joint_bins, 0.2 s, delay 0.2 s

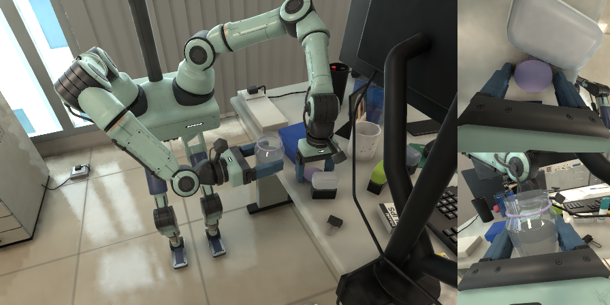R joints -10 65 11 84 83 58 27, 387 231 142, -5 100 -1, 100 5 0, 72. L joints 58 46 53 94 114 -58 12, 371 375 14, 0 0 -100, -12 -99 0, 76. Torso joints 288. Camera 914 0 619, -76 18 -63, 28 96 -7

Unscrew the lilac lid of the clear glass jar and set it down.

128 128 128 128 128 128 128 168 132 119 147 127 129 115 98 207 128
